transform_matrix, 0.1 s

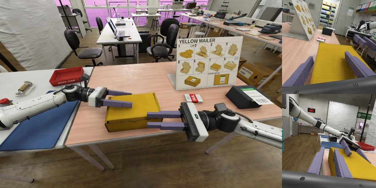R 345 -32 928, 2 100 -1, 100 -2 -2, 29. L 486 56 881, 3 -98 -20, -92 -10 37, 98. Base. Head 0 44. Camera 152 0 1241, 72 0 -70, 0 -100 0
right matrix: 0.016 1.000 0.018 0.345 0.010 -0.018 1.000 -0.032 1.000 -0.016 -0.011 0.928; gripper: 0.029
left matrix: 0.387 -0.922 0.031 0.486 -0.169 -0.104 -0.980 0.056 0.907 0.374 -0.196 0.881; gripper: 0.098
base: 0.000 0.000 0.000
head: 0.002 0.770

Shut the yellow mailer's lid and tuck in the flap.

right matrix: 0.016 1.000 0.014 0.347 0.006 -0.014 1.000 -0.045 1.000 -0.016 -0.007 0.937
left matrix: 0.315 -0.948 0.046 0.485 -0.177 -0.107 -0.978 0.056 0.933 0.300 -0.201 0.876
